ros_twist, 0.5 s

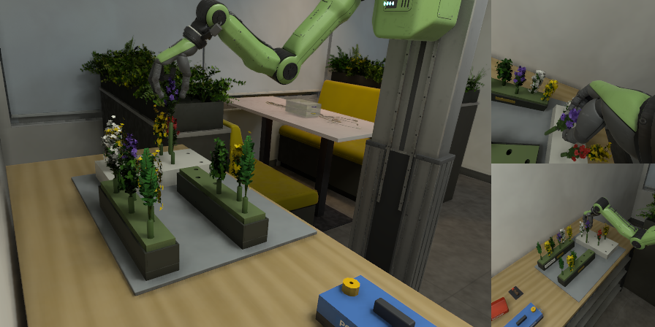R 622 -306 290, 0 0 -100, 89 -46 0, 38, tips 15 19 125, 24 72 125, 6 72 126, -10 40 64. Base. Camera 1087 530 439, -62 -71 -33, -76 64 6

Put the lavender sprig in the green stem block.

twist: {linear: {x: -0.057, y: 0.197, z: 0.021}, angular: {x: 0.01, y: 0.01, z: 0.60}}
gripper: {position: 0.035}
thumb: {thumb_x: 0.000, thumb_y: 0.000, thumb_z: 0.000}
index: {index_x: 0.000, index_y: 0.000, index_z: 0.000}
middle: {middle_x: 0.000, middle_y: 0.000, middle_z: 0.000}
ring: {ring_x: 0.000, ring_y: 0.000, ring_z: 0.000}
cmd_vel: {linear: {x: 0.000, y: 0.000}, angular: {z: 0.000}}
